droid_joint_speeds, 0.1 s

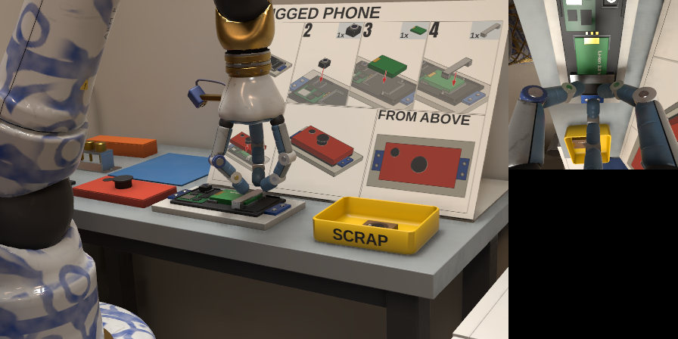R joints -85 -23 -94 120 -28 60 49, 390 -139 45, 2 -1 -100, 71 -71 2, 17, tips 0 -21 143, 13 8 141, -12 7 141. Torso joints 404. Camera -543 -471 329, 91 33 -26, 32 -94 -6

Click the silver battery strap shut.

[1.78, -0.04, 1.97, 0.72, -0.39, -0.86, 0.55, 0.66, 0.000, -0.020, 0.008, 0.029, 0.014, 0.010, -0.028, 0.019, 0.008, 0.004]
